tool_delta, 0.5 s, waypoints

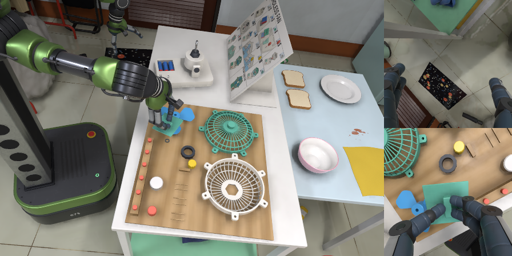R -2 663 537, 23 97 -3, -53 10 -84, 6, tips 0 -12 143, 12 11 146, -12 11 146. L -227 858 1181, 32 92 22, -76 39 -52, 126, tips 0 75 145, 12 -74 147, -12 -74 147. Base. Camera 1578, 9 79 61, 99 -11 0

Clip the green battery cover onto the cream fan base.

R476458477509519411494t500520490i500482492m500482492 L500500500500500500500i500500500m500500500 B500500500
